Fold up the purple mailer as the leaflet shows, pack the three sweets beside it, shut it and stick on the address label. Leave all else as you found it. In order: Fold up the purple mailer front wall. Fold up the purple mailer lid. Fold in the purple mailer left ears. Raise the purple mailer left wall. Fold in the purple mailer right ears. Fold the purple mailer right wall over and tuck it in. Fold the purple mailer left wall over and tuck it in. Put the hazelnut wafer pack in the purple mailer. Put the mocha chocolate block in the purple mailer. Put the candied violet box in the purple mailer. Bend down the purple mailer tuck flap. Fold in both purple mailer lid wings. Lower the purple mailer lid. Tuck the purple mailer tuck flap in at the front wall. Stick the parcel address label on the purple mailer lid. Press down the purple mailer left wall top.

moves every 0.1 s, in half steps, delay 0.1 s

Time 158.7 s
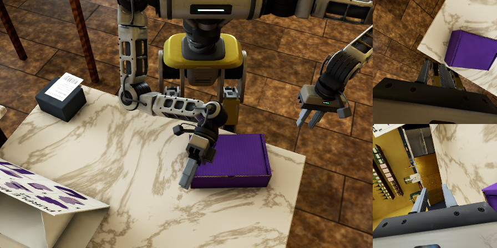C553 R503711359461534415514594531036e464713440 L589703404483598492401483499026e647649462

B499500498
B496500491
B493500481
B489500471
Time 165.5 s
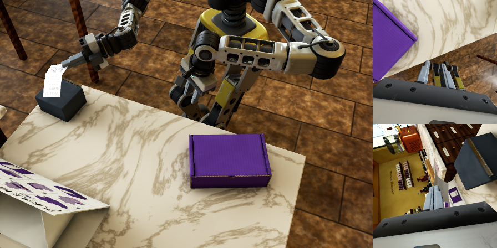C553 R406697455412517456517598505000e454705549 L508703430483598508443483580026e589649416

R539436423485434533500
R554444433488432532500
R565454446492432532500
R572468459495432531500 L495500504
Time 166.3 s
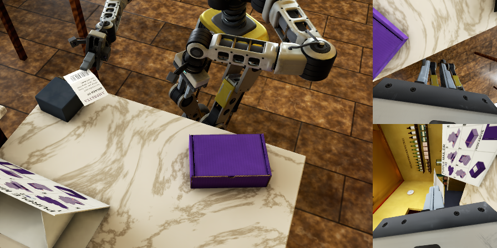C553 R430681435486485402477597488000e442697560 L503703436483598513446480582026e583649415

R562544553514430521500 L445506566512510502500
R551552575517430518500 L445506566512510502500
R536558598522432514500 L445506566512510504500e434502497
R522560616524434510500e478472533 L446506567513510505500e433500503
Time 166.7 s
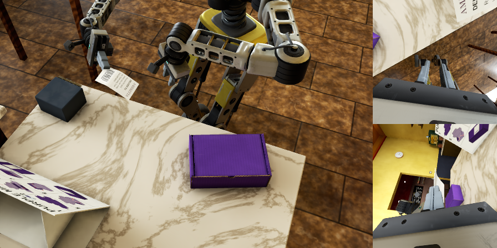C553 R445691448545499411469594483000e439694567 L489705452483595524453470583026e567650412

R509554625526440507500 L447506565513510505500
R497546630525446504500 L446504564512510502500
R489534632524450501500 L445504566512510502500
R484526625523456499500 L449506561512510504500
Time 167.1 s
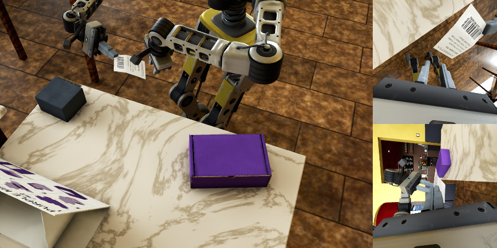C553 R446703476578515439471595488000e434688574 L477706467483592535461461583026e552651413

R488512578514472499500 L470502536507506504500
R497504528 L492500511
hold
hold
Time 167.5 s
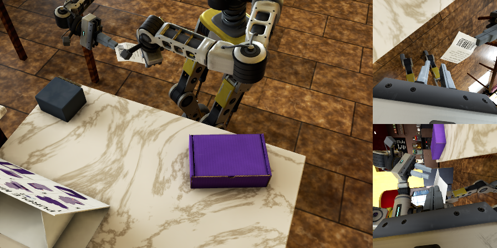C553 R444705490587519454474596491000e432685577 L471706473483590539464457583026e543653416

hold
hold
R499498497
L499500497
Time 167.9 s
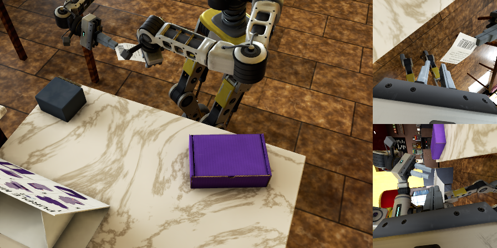C553 R444705490587520454474596491000e432685577 L471707473483590539464457583026e543653416

hold
hold
hold
B501500502
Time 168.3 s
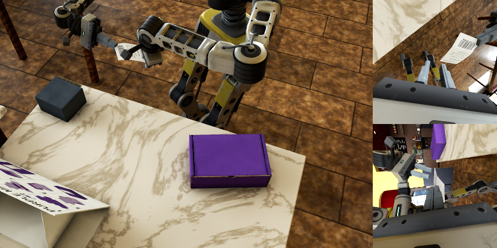C553 R444705489587520454474596491000e432685577 L471707473483590539464457583026e543653416

B502500508
B504500516
B507500525
R501500498 B510500533
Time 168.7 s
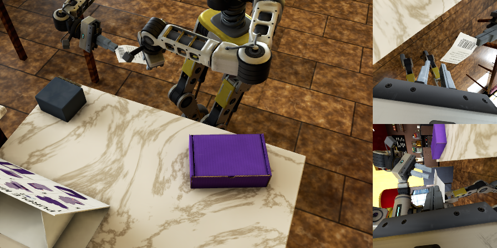C553 R445705485588520457474596490000e430685573 L472706470481590539461457582026e545653415

B512501540
B513501547
R501500498 L501500498 B515501554
B517501561
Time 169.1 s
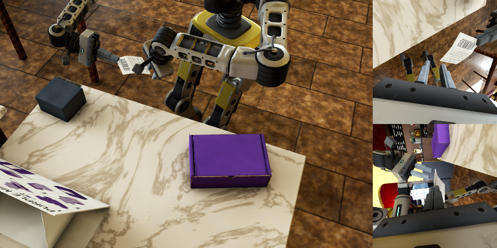C553 R448705472592520467475596488000e423685556 L477707460477590536453457577026e556653413

B518501566
B519501570
R502500501 L502500501 B520501574
B521501577
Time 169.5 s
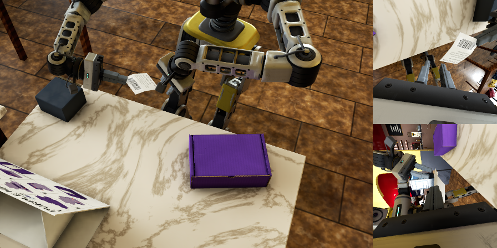C553 R459705446597520489479596482000e416685527 L490706441469590530436457564026e575653413

B522502579
R501500498 B523502580
B523502581
B522502580
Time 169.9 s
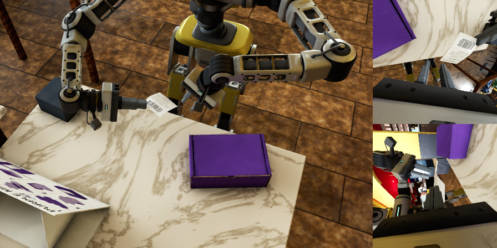C553 R475705424598519510483596478000e416685490 L506707426464590523424457549026e598653418

B521502579
B521501576
B520501573
B519501569
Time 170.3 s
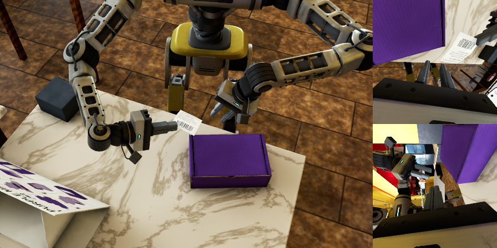C553 R500705403591520536490596474000e425685454 L530707413459590512414457527026e618653429

B518501564
R499500502 B517501559
B515501553
B512501546
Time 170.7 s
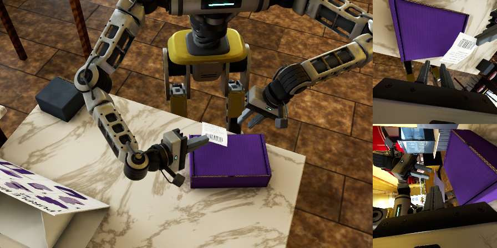C553 R521705392583520553495596473000e438685427 L549707408457590504410457510026e633653441

B510500538
B508500530
R498500499 L498500499 B507500522
B504500514
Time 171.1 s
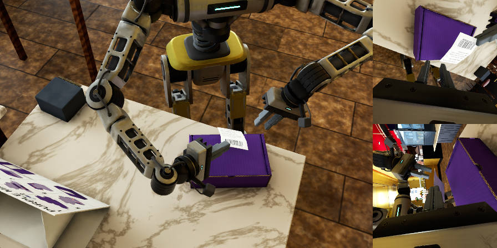C553 R533705388577520561497596472000e448685412 L559707407457590500410457500026e640653450

R498500499 L498500499 B502500507
R497498501
hold
R500500500
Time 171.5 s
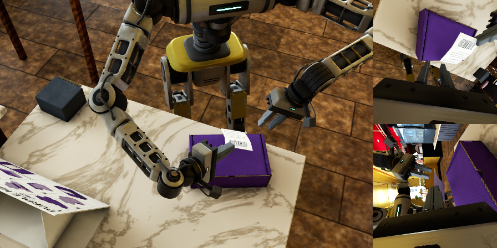C553 R536705387575520563498596472000e451685409 L562707406457590499410457498026e642653452

hold
hold
R505522496 L482512500499500488500
R508544493 L464522499500500475500
R505548491500498500500 L454528498502500471500
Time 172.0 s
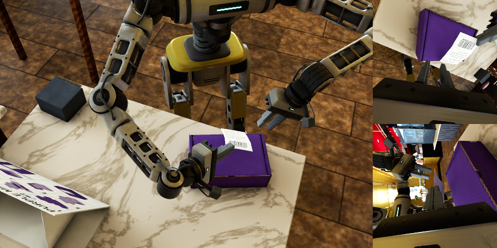C553 R537707387575520563498596472000e452685409 L560708406460592499408460498026e640653450

R503540490 L455528499502498471500
R501534489 L455530499500498470500
R498532490 L454532498500500470500
R498530492 L454532498500500470500
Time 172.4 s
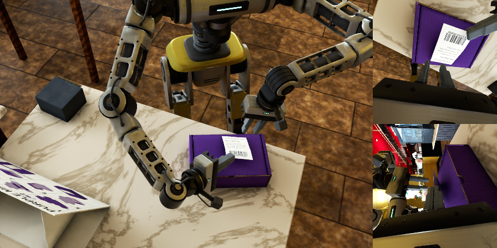C553 R538715385575519564498596472000e458688409 L551713406479598499402479497026e625650436

R498526495 L457534500501500473500
R500514496 L473538499499500484500
R501504498 L491542500500500496500
L500534500
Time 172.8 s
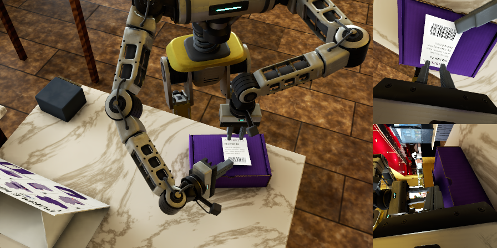C553 R537721384575519564499596472000e461689408 L542721406499600500400499497026e608651428

L499522502
L500512500
hold
hold
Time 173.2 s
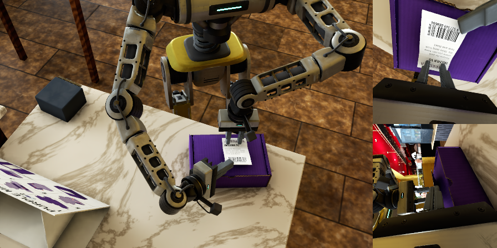C553 R537721384575520564498596472000e462689408 L541726406500600500400500497025e607653428

hold
R498500499
R496500498
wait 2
R497502496500500500513
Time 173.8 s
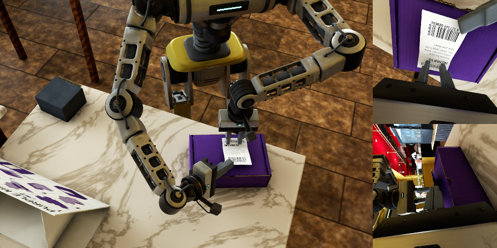C553 R537721384575520563498596472000e461689408 L541726406500600500400500497025e607653428

hold
hold
hold
R494498494
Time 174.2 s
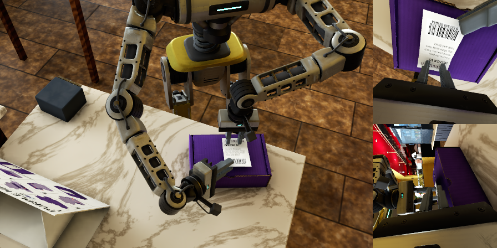C553 R537721384575520563498596472013e462689408 L541726406500600500400500497025e607653428

R488496489
R480494483
R470492475 L500506500
R459492478
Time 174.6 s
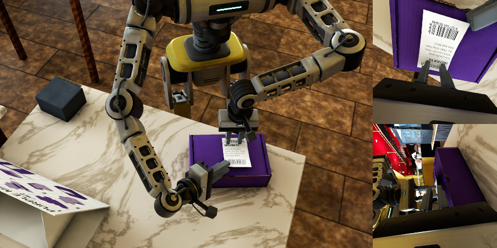C553 R534720381575520563498596472013e462688408 L541726406500600500400500497025e607653428

R453496495
R449500511
R449502520
R449502523
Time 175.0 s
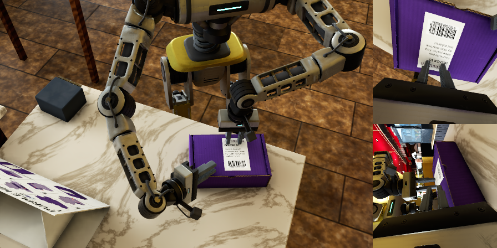C553 R523720381575520563498596472013e457687408 L541726406500600500400500497025e607653428

R448504525 L500504500
R460510520
R480522512
R494522503 L502504492
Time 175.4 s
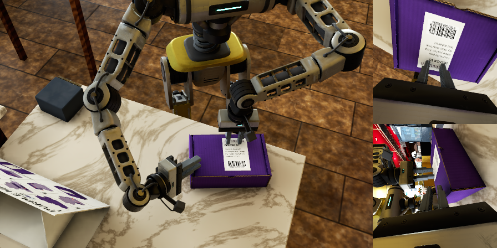C553 R514721385575520563498596472013e446688413 L541726406500600500400500497025e607653428

L502504479
L502504467
L500506462
L500506462
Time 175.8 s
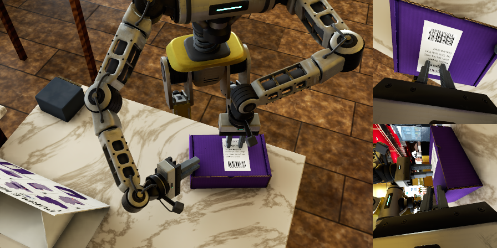C553 R513723385575519563499596472012e446688413 L542727402500600500400500497026e606654428

L503506461
L503506461
L501506460
L501506460
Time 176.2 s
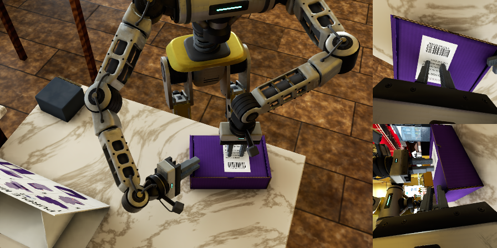C553 R513723385575519563499596472012e446688413 L542727394500600501400500497025e604655427

L500506462
L502506462
L502506462
L502506471
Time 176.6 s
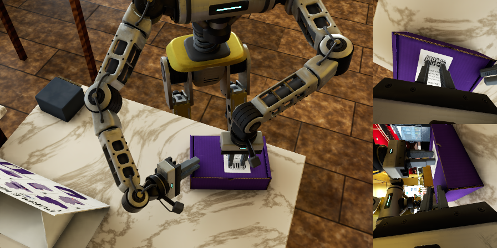C553 R513723385575519563499596472012e446688413 L542727386500600501400500497026e600656426

L502504483
hold
L499504497
hold
R502508501 L499504497
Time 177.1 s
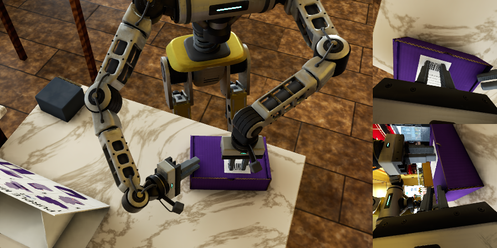C553 R513723385575519563499596472012e446688413 L542727383500600500400500497025e598656426

R502510501 L498504490
L499504484
L500504482
L500504487
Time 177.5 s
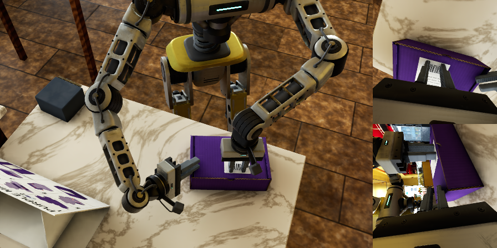C553 R513723385575519563499596472012e447689413 L542727381500600500400500497026e597657425

L499504493
R500510500
L499504497
hold
R500496500 L499490497
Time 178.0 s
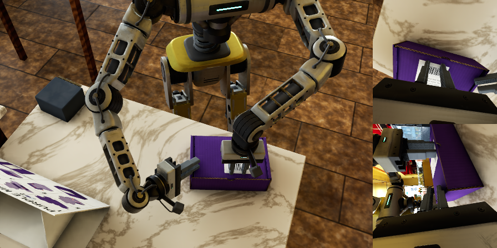C553 R513723385575519563499596472011e447689413 L542727380500600500400500497026e596657425

R499472502 L501464498
R492454502500506504510 L515444506499500506508
R479450505500514509500 L543446516501502516500
R468458505501520512513 L568456520500502525515
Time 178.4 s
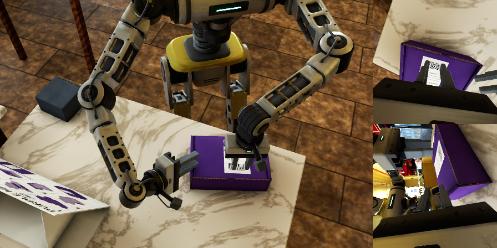C553 R512718385576520562497596472023e442686414 L543721380498600500400498497027e599653426

R460468506501524514500 L579462522500502530500
R456472506501526514512 L581466523500504530509
R453474507501526514500 L580466524500504530500
R453474507503526515512 L582466525500502530509
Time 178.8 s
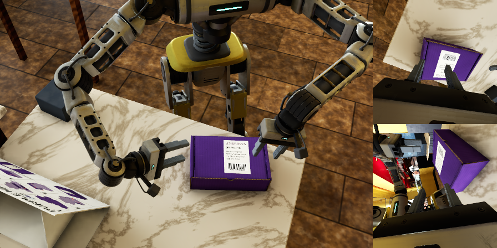C553 R503709387584529546480595475048e426679423 L562711385475597500403475500051e623652435

R455474508502528517500 L583466523501502528500
R466480505501520512500 L563474518502502522500e553500553
R483490502500508504500 L529488509502502510500e522494523
Re496490503 Le504500505
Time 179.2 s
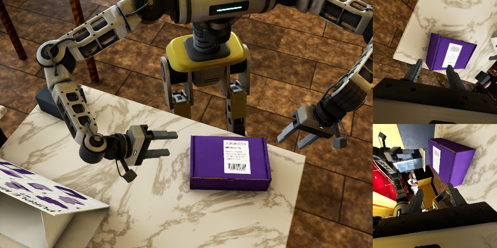C553 R495704388587538532467592481060e414669433 L577704390458591500409458501060e640654449

hold
R500502500500500500500 L500500500500500500500
hold
hold
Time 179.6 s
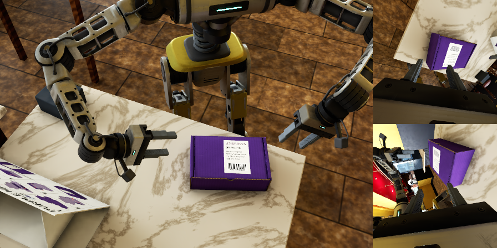C553 R494704388587538532467592481060e414668433 L577704390458591500409458501060e640654450

hold
hold
hold
hold
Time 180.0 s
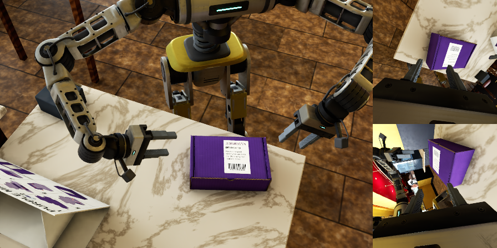C553 R494704388587538532467592481060e414668433 L577704390458591500409458501060e640654450

hold
hold
hold
hold
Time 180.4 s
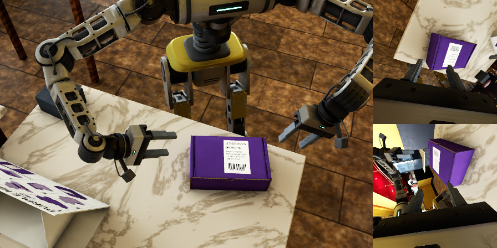C553 R494704388587538532467592481060e414668433 L577704390458591500409458501060e640654450

done
